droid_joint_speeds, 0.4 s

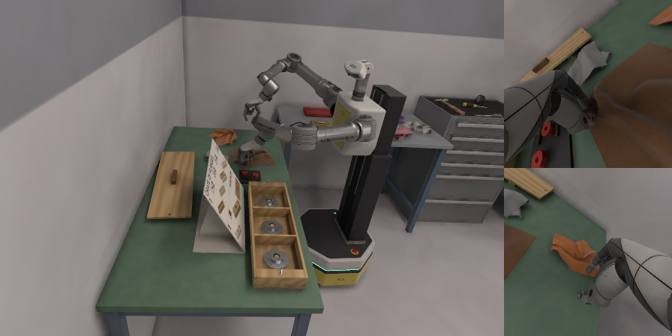R joints 100 79 -93 116 -110 66 -105, 584 -262 133, 0 0 -100, 99 -17 0, 24, tips 14 22 134, 16 79 135, 7 47 80, -11 44 71. L joints 86 48 -84 101 -124 70 -97, 642 86 16, 0 0 -100, -100 -5 0, 0, tips 18 -43 130, 18 -67 132, 7 -47 77, -11 -43 68. Torso joints 608. Base. Camera 814 1566 866, -12 -85 -51, -99 10 7

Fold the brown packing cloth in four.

[0.00, 0.00, 0.00, 0.00, 0.00, 0.00, 0.00, 0.76, 0.000, 0.000, 0.000, 0.000, 0.000, 0.000, 0.000, 0.000, 0.000, 0.000, 0.000, 0.000, 0.00, -0.01, 0.00, -0.04, 0.01, -0.02, -0.03, 0.72, -0.008, 0.072, 0.016, -0.007, -0.051, 0.011, -0.002, 0.000, 0.011, 0.000, 0.000, 0.009, 0.000, 0.000, 0.000, 0.000]
